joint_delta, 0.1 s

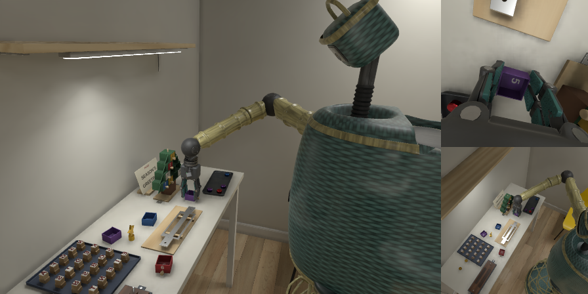R joints 99 52 65 111 -92 -71 143, 685 -250 36, 0 0 -100, 100 9 0, 49. Torso joints 663. Base. Camera 107 846 722, 35 -87 -34, -92 -38 3

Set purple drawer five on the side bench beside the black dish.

R500501499501499501500496 B500500500
